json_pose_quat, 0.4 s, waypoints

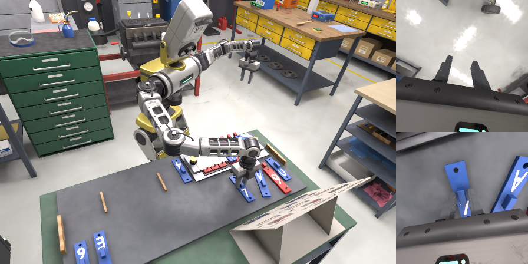R 554 -216 37, 0 0 -100, 50 87 0, 26. L 276 399 184, 0 0 -100, -100 10 0, 40. Base. Camera 712 -917 860, -38 68 -63, 84 53 7
{"right": {"position": [0.554, -0.216, 0.037], "rotation": [0.002, -0.259, -0.966, 0.001], "gripper": 0.026}, "left": {"position": [0.276, 0.399, 0.184], "rotation": [0.001, 0.672, -0.741, 0.000], "gripper": 0.040}, "base": [0.000, 0.000, 0.000]}

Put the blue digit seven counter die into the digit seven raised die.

{"right": {"gripper": 0.000}}
